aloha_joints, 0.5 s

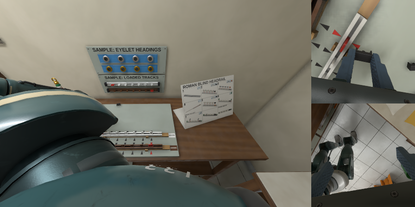R joints 168 73 -124 120 -50 115 -131, 267 -329 491, 0 -1 -100, 0 -100 1, 110. L joints 64 118 -107 111 87 -48 -36, 151 564 97, 0 0 -100, 47 88 0, 28. Torso joints 482. Base. Head 40 43. Camera 93 53 615, 56 47 -68, 64 -77 0
[1.110, 2.052, -1.870, 1.929, 1.524, -0.830, -0.627, 0.25, 2.937, 1.270, -2.171, 2.093, -0.879, 2.015, -2.279, 1.00, 0.482, 0.000, 0.000, 0.000, 0.697, 0.749]

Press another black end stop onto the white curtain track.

[1.089, 2.122, -1.992, 1.908, 1.561, -0.699, -1.114, 0.15, 2.937, 1.270, -2.171, 2.093, -0.879, 2.014, -2.279, 1.00, 0.481, 0.000, 0.000, 0.000, 0.695, 0.748]
